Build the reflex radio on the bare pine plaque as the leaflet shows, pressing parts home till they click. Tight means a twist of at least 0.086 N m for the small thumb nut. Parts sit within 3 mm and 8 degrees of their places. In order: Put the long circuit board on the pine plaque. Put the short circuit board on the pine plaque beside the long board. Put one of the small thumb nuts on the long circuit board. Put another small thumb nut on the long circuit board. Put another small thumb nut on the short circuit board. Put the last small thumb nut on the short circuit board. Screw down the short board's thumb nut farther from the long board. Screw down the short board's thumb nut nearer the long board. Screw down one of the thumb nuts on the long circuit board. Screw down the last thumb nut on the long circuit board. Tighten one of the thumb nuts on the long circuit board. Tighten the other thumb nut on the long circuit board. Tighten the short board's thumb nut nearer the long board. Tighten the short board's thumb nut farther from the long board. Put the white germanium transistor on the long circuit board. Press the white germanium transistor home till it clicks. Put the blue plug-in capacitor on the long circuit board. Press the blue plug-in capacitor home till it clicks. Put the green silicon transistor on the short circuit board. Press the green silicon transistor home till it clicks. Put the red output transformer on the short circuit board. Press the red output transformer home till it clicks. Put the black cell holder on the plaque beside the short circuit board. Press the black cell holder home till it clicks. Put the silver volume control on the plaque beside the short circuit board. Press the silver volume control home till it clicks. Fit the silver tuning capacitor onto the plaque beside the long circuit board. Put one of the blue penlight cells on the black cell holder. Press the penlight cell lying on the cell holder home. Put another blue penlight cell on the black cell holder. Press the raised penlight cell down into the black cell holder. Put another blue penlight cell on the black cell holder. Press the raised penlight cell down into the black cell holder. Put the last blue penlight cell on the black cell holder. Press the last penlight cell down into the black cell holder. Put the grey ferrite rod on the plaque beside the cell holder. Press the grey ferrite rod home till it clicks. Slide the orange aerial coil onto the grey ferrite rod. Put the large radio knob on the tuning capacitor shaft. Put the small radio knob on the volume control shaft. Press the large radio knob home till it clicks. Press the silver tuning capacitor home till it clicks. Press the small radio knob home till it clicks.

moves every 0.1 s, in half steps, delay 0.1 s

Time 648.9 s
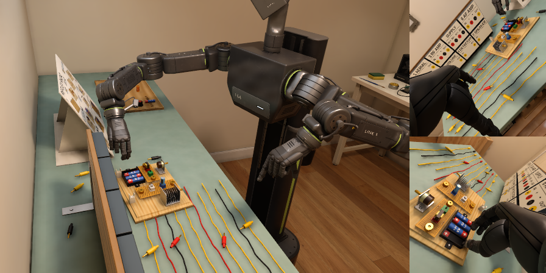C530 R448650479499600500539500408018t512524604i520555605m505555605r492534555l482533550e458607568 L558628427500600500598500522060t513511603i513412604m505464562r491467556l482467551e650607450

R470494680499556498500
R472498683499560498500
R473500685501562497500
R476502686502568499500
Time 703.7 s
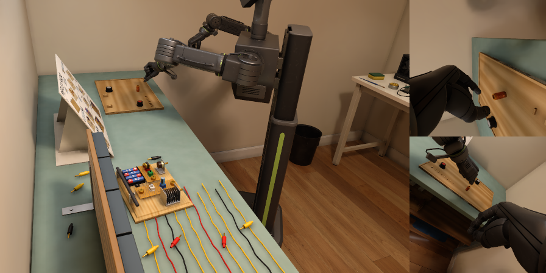C530 R498628699500600500403500475000t513544601i522542603m504541602r492535550l482534546e590604720 L439654661428569492511501401015t513480604i513441605m505464563r492466556l482467550e476595571

L495520522
hold
L500502500
hold
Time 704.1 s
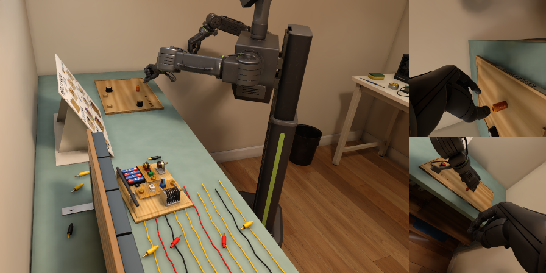C530 R498628699500600500403500475000t513544601i522542603m504541602r492535550l482534546e590605720 L438657664427567492510500401015t513480604i513441605m505464563r492466556l482467550e477601573

hold
hold
L501498497
R503498496
R502498495
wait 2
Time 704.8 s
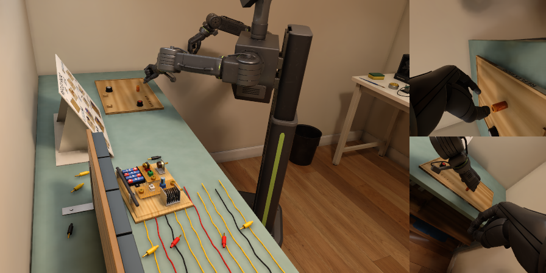C530 R498628699500600500403500475000t513544601i522542603m504541602r492535550l482534546e590605720 L438657664426567492510500401015t513480604i513441605m505464563r492466556l482467550e477601573

hold
L491512491499498503500e501520497
R501498497i500500501 L480526486499496503500e501540493
L471534483e502554490
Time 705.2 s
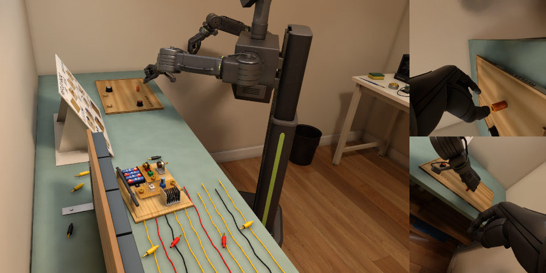C530 R498628698500600500403500475000t513544601i522542603m504541602r492535550l482534546e590604720 L438657663426567492511500401015t513480604i513441605m505464563r492466556l482467550e477602573

L469532486e505558491
Ri499500500 L469530491e507554496
Rm499504502 L472526494e509550500
L481518494e506536504
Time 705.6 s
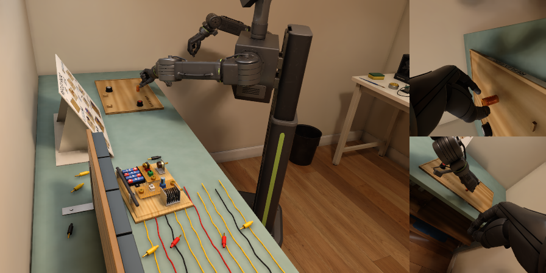C530 R498628698500600500403500475000t513543601i522542604m503541602r492535550l482534546e590604720 L433663662426567491512499401015t513480604i513441605m505464563r492466556l482467550e477610571

Le504522500
Rt497493502
L499500498
hold
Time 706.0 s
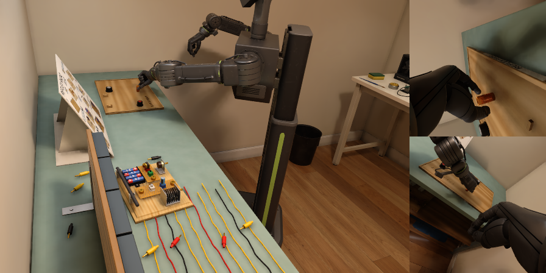C530 R498628698500600500403500475000t512543601i522542604m503541602r492535550l482534546e590604720 L431665661426566491512499401015t513480604i513441605m505464563r492466556l482467550e478614571

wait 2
Lt500497500i500502500
Ri501500500 Lt500495500i500504500
Rt497493502
Lt500496500i500504500
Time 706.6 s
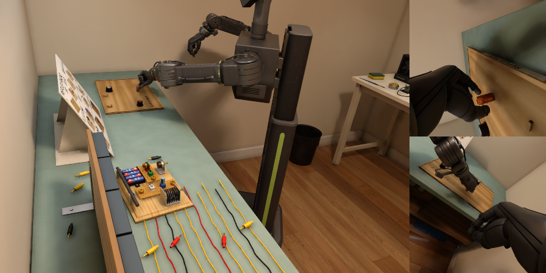C530 R498628698500600500403500475000t512543601i522542604m503541602r492535550l482534546e590604720 L430665661426566491512500401012t513478604i513443605m505464563r492466556l482467550e478614571

Lt499496500i500504500
Li500504500
Ri499500500 Lt500496500i501504500
Lt500496500i500505500
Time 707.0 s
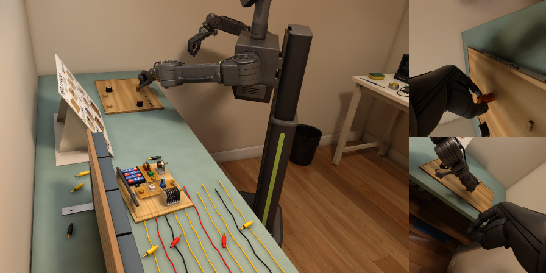C530 R498628698500600500403500475000t513542601i522542604m503541602r492535550l482534546e590604720 L430665661426566491512500401005t512473604i513447605m505464563r492466556l482467550e478614571

Lt500499500i500502500
Lt501495498i501506498m500500498r500500499l500500499
Lt501492497i501508497m500500497r500500497l500500498
L503494496t501491497l501500498
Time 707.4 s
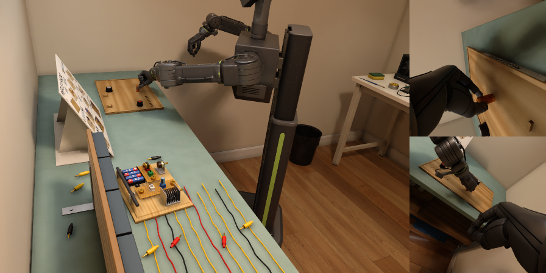C530 R498628698500600500403500475000t512542601i522542604m503541602r492535550l482534546e590604720 L431665661426566491512500401003t512472604i513450605m505464562r492467555l482467550e478614571

Rt497488503i501503500m500507503r500499505l500499504 L503486496t501490497i501509497m500500497l501500498e500506496
Rt497491503i501501500m500505503 L503466496t501490497m500500497r500500498l501500498e498506492
L501448497r500500498e498510492
Rt497495502i500500501 L501452497t501490497m500500497r500500498l500500498e499506494
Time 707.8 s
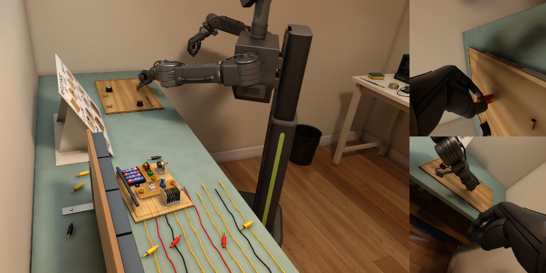C530 R498628698500600500403500475000t511535603i522544604m503545605r492534555l482533549e590604720 L431662661426567491512500401002t513472604i513450605m506463558r492467552l483467547e478615570

Rt500499501i499499501m500499500 L501468497i502510497r500500498l500500498e500504496
Rt501501501m501498500 Lt501489497m500500497r500500498
Rt502508497i497498499m501497498 Lr500500498l500499498
Rt505529483i495487493m500487491r500501498l501500499 Lm500500498r500499498
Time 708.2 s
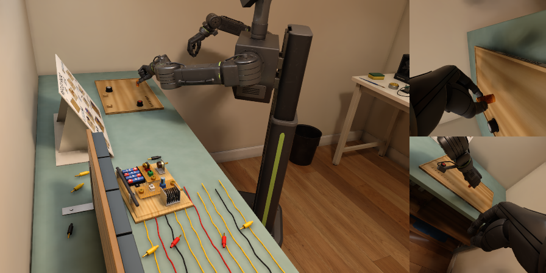C530 R498628698500600500403500475000t510533604i522543605m503545605r492534555l482533550e590604720 L431657661426567491512499401002t513471604i514450605m506463556r492467550l482467545e477616569

Rt509543464i493478486m498479483r500500497l501500498 Li501511496m500499498l500499498
Rt509540464i495478485m497478483 Lt501489497
Rt508532474i499482489m495481487r500500498l501500498 L502498499r500499499l500499499e508526503
Rt506523483i499491495m496484490r500500498l501500498 Lt502488496e517550503
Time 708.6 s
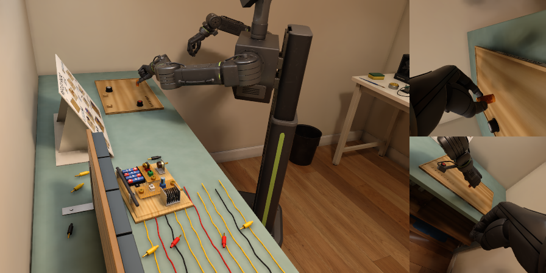C530 R498628698500600500403500475000t510543600i517536601m506546605r492534553l482533548e590604720 L431657661426566491512500401002t512471604i513450605m506463553r492466548l482466543e477616569

Rt505515489i501498500m497487493r500500498l500500498 Li502512496e525570506
Rt504508494i502501501m496492496r500500498l500500498 Le532576506
Rt502499499i503504503m495496499r500500498l500500498 L501492488503498501500r500499499e526562498
Rt500491502i503508504m495501501r500500498 L502470468507496501500e503530474
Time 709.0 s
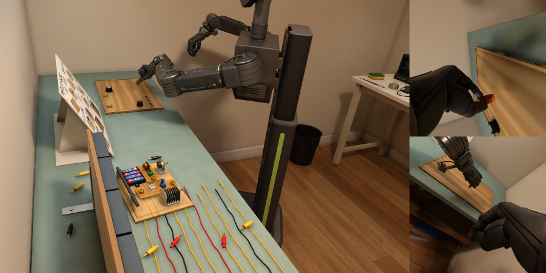C530 R498628698500600500403500475000t512542599i519535602m508546605r492534551l483533546e590604720 L431657662426567491512500401002t513471604i513450605m506462553r492465548l482465543e480624569

Rr499500498l500500498 L502454437512492501500e484512436
Rm500501501r499501499l500501499 L506458394522488500500e481522389
Rt503513494i498494497m500492496r499502501l500501501 L508474358530484501500e496548355
Rt506533479i494483490m499482488 L509488333536480500500e516564334
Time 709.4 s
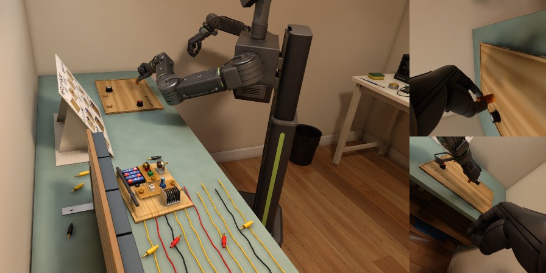C530 R498628698500600500403500475000t512535601i522543605m503547606r492534548l482533544e590604720 L431652654426567492515505401002t513471604i513450605m506462553r492464547l482465543e480629561

Rt510542464i492477484m499476481r500501500l500501500 L510494321538478501500
Rt507530475i494482489m499483487r500501498l500500498 L511496318538478501500
Rt504522482i498485491m497488492l500500498 L513498318538478499500
Rt503515489i499490495m498492496r500501498l500501498 L513500318538478499500
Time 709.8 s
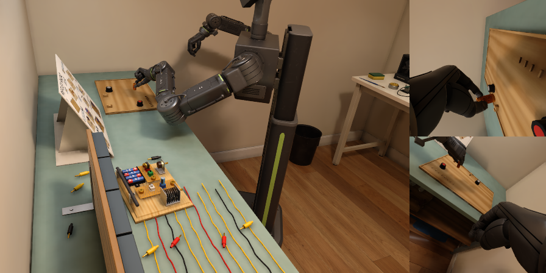C530 R498628698500600500403500475000t513548597i518538603m505540601r491536548l482534544e590604720 L432651625427568499526527407002t513471604i513450605m506462553r492464547l482465543e486641528

Rt501508494i501493496m498495499r500501498l500501498 L511500318538478499500
Rt500502498i503497499m497499502 L511500318538478499500
Rt499495501i504502502m498507507r500501498 L512498320538478497500e602478345
Rt498486505i503507504m500509506l500501499 L514498319538480497500
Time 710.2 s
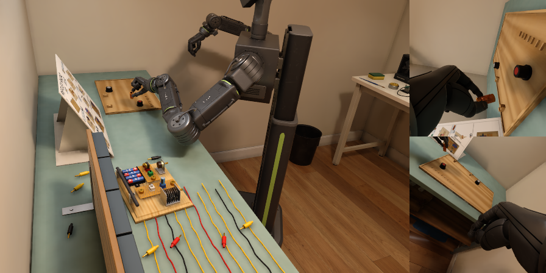C530 R498628698500600500403500475000t513548596i520537602m503536601r492536546l481535542e590604720 L434651600427568504536543417002t513471604i513450605m506462553r492464547l482465543e497643509

Rt498487505r500500501l500500501 L514500319538480495500
Ri501503501r500499503l501499503 L516500320538480495500
Ri499501500m500501501r500498504l501498504 L517500322538478495500
Rt502514494i497492496m500492495r500498503 L521500329536480496500
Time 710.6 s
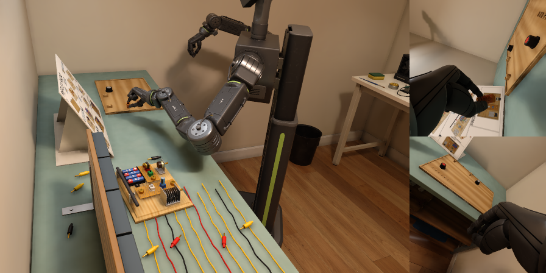C530 R498628698500600500403500475000t511536600i523543606m503545606r492536547l481535542e590604720 L436651572428568510546558432002t513471604i513450605m506462553r492464547l482465543e515636486

Rt506533479i494483490m499482487r500499502 L524502336535482494500
Rt510542464i492477484m499477480r500501500 L528502344533482495500
Rt507531473i495483489m499482485r500501498l500501498 L530502343534482492500
Rt504521483i498488492m498487491 L533504337534480492500
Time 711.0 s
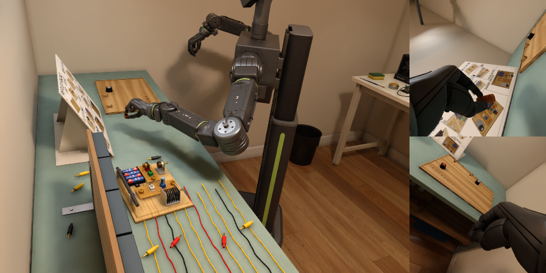C530 R498628698500600500403500475000t513548596i518536602m505539602r492535550l482534545e590604721 L439651546428568516553568450002t513471604i513450605m506462553r492464547l482465543e534627474

Rt502514490i500492495m498492496 L539504325534478492500
Rt501507496i501496497m499500501r500501498l500501498 L545506320534478492500
Rt499500501i503500499m498505504 L549506320536478491500
Rt498493504i504504501m498510505r500501498 L552506321536478491500
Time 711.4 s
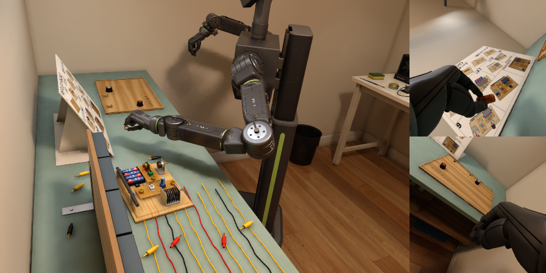C530 R498628698500600500403500475000t513550596i519536601m504534599r492536547l482535542e590604721 L445651518429567522561574472002t513471604i513450605m506462553r492464547l482465543e561629475

Rt497483509i503509503m500511505r499501498l500501499 L553504322538478490500e582502522
Rr499500500l500500501 L554504324537478489500e567496518
Rt498487506r500499502l501499502 L554504324537478489500e550490511
Rr500498504l501498503 L555506326537478489500e536484505
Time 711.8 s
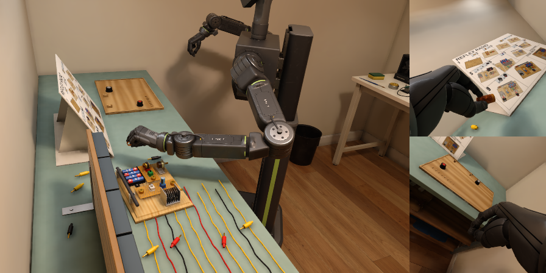C530 R498628698500600500403500475000t513544601i522542603m503543603r491537546l481536541e590604721 L452651494430566527567574491002t513471604i513450605m506462553r492464547l482465543e570629477

Rm500503501l501498503 L555506326537478489500e521480498
Rr500499502 L555504326537480489500e508488498
Rr500500501 L555504326536480487500e494504501
Rr500500501l500500501 L553504327538480486500e481508498
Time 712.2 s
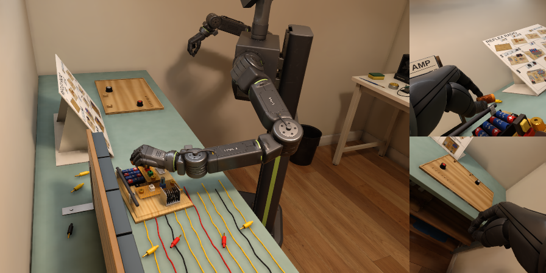C530 R498628698500600500403500475000t513543602i522544603m504543603r491535550l482534545e590604721 L460652467431565532571569512002t513471604i513450605m506462553r492464547l482465543e574626478

L554506329538478486500e464510491
L554508333537480484500e449500483
L551512341535480485500e437486475
L543526370528484489500
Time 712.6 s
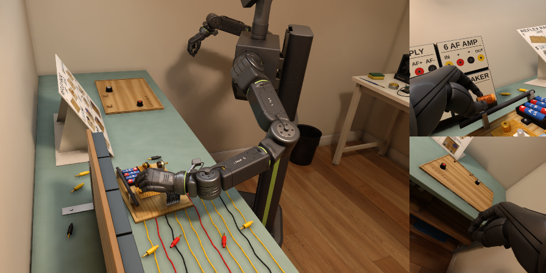C530 R498628698500600500403500475000t513543602i522544603m504543603r491535550l482534546e590604721 L468653441432563537573560532002t513471604i513450605m506462553r492464547l482465543e570628476

Rt498491502 L531540404521486492500
L516546447513492494500
L505542482
Rm499503502 L500530500
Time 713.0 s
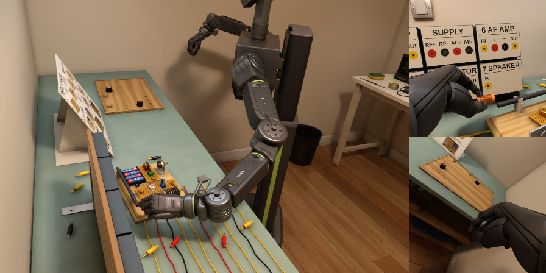C530 R498628698500600500403500475000t513543601i522544603m504543603r491535551l482534546e590604721 L473658423433561541574551544002t513471604i513450605m506462553r492464547l482465543e559627473

hold
Rt500505498i498496499m500497499
Rt504527484i495486494m500486491
Rt509541466i493478488m499478484r500500499
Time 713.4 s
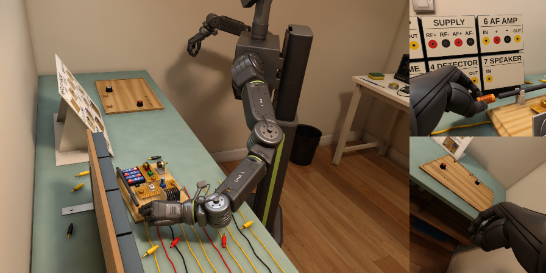C530 R498628698500600500403500475000t511538603i522543603m503545604r491535551l482534546e590604721 L473662423433562541574550545002t513471604i513450605m506462553r492464547l482465543e558628474

Rt508537465i493480488m497478483r500500498l501501498
Rt505530474i496487492m494483488 Lt500489496
Rt504525481i499490494m496487492r500501498
Rt502518488i499493497m497490495r500501498l500500498 L501498502
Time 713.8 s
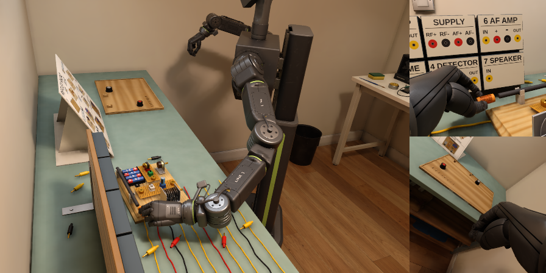C530 R498628698500600500403500475000t512542600i518538601m506543603r492535549l482534544e590604721 L473662423433562541574550545002t513471604i513450605m506462553r492464547l482465543e558628474

Rt502510493i503497499m496495498l500500498 L499498503
Rt503501498i506502502m495497499r500501498
Rt503493502i507506504m495501501r500501498l500501498
Rt501491503i504507504r500501499l500501500 L501500502
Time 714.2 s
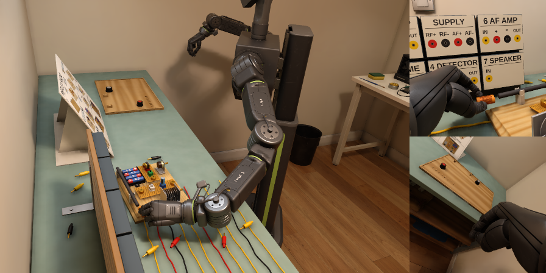C530 R498628698500600500403500475000t511542599i520538602m503546605r492536547l482535542e590604721 L473662423433562541574550545002t511471604i513450605m506462553r492464547l482465543e558628474

Rr500499501l500500502 Lt503488497
Rt502513493i498493496m500491495r500499503l501499503
Rt507534477i494482489m499481487
Rt510542463i491478484m499476480 L501498502501500502500
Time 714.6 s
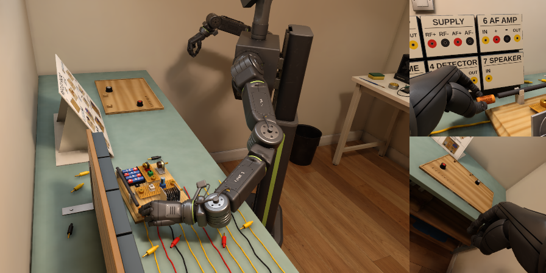C530 R498628698500600500403500475000t511536601i523542605m503545605r492536547l482535543e590604721 L473662424433562541574550545002t512471605i513450605m506462553r492464547l482465543e558628474

Rt507529474i495484489m499483486r500501499l500501499 L498498501504498503500
Rt504519484i499488492m498489492r500501498l500500498 L497498504504498505500
Rt502509493i500492495m498500501l500500498 L495498507
Rt501503499i501496498m499505505r499501498l500500498 L494498510
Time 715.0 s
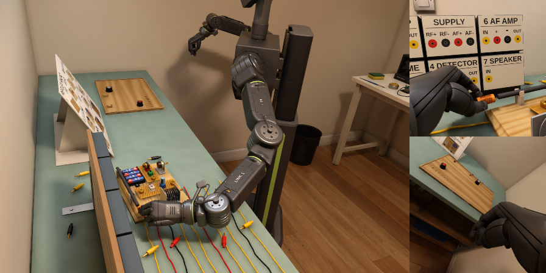C530 R498628698500600500403500475000t513553593i517537601m504530594r492536547l482535543e590604721 L473662424432560542573550547002t512471605i513450605m506462553r492464547l482465543e558629474

Rt499497503i504499499m499510507
Rt498490507i505504501m499513508r500501498l500501498
Rt497481510i504509503m498513507r500501498
Rt497482509m500509504r500499500l500501501 L501500502
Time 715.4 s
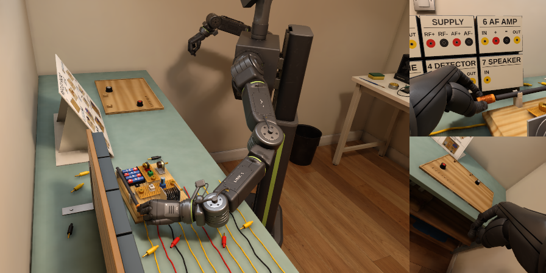C530 R498628698500600500403500475000t512552595i520537600m503538600r491537546l482535541e590604721 L472662425431560542572550547002t512471605i513450605m506462553r492464547l482465543e558629474

Rt498486506r500499502l500499503
Rr500498504l501499504
Rt500505498i498497499m500497498r500499504l501499504
Rt504528483i493486494m500486492r500499503
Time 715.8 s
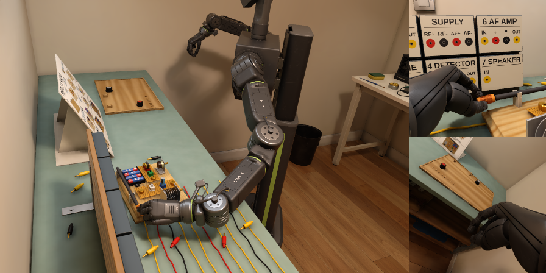C530 R498628698500600500403500475000t510535604i524545603m503547604r492535548l482534544e590604721 L472662425431560542572550547002t512471605i513450605m506462553r492464547l482465543e558629474

Rt509541465i492478488m499477485r500500501l500500501 L500498496496502495500
Rt509537465i494480488m497478485r500501498l500500498 L500498491490504494500
Rt506530475i497485491m494482489 L499498494489504492500
Rt505524481i500489494m495486492 L496498502
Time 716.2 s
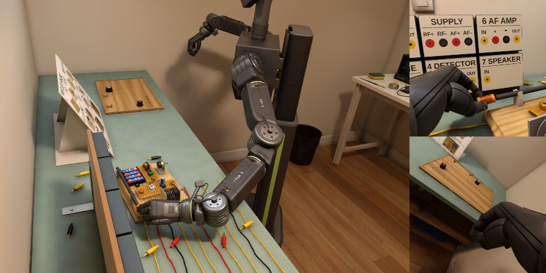C530 R498628698500600500403500475000t512543600i518539601m506544603r492535550l482534545e590604721 L472662424433561541574550545002t512471605i513450605m506462553r492464547l482465543e558628474

Rt504517487i501494497m497491495r500501498l500501498 L496498506496502497500
Rt503509493i503497499m495494497
Rt503501498i505501501m496497499r500501498
Rt500486505i503508504m502504503r500501498l500501498
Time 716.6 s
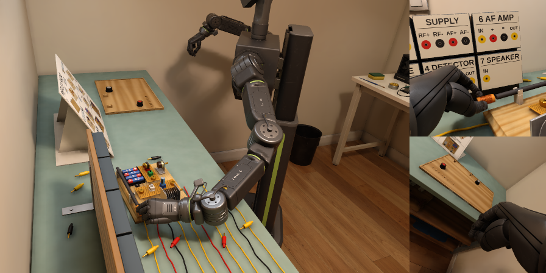C530 R498628698500600500403500475000t513548596i520537601m502542602r492537547l482535542e590604721 L471662425435564540575550543002t512471605i513450605m506462553r492464547l482465543e558627474

Rt500484507i503508504m501506504r500500499l500501500
Rr500499502l501499502
Ri500502501m501502501r500498503l501498503
Rt502516493i497491496m500492495r500498504l501498504 L499498503501500502500
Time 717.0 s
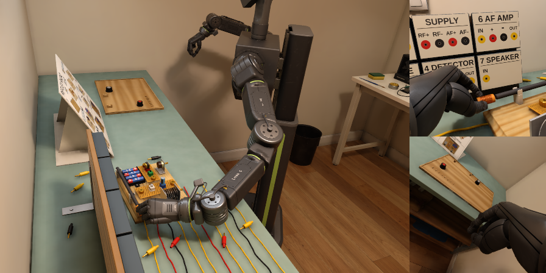C530 R498628698500600500403500475000t513535601i523545605m503545605r492537546l481536542e590604721 L471662425435564540575550543002t512471605i513450605m506462553r492464547l482465543e558627474

Rt506535477i494481490m499482488 L498500505
Rt509542463i492477485m499476482r499500500l500501500 L495500509
Rt506528476i495483489m499484489r500501498l500501498 L494500510
Rt505519484i499485492m499495497 L495498512
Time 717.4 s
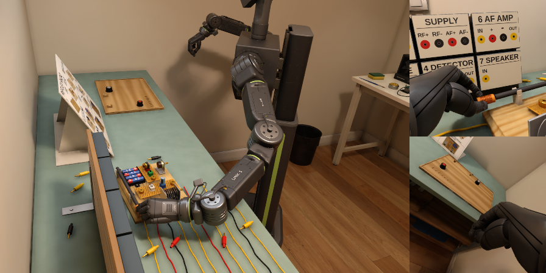C530 R498628698500600500403500475000t512549596i518539602m504533597r491535549l482534545e590604721 L471662425434564540575550543002t512471605i513450605m506462553r492464547l482465543e558628474

Rt503512491i500491495m499500500r500501498 L495498512
Rt502505497i502495498m499504503r500501498l500501498 L496498511
Rt502498501i505501500m499509505
Rt501494503i506508505m499513507r500501498
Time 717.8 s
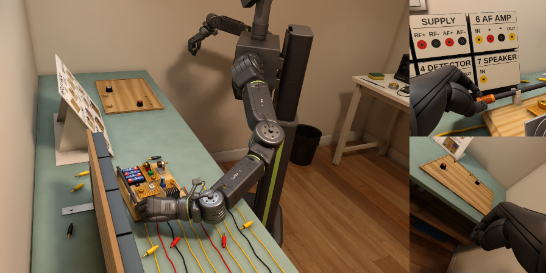C530 R498628698500600500403500475000t511546597i516534599m504532596r492536547l482535543e590604721 L470662426434564540575550543002t512471605i513450605m506462553r492464547l482465543e559628474

Rt498485507i504508504m499513507l500501499
Rt498486506m500509504r500500501l500500501
Rr500499503l501499503
Ri499501500r500498504l501498503
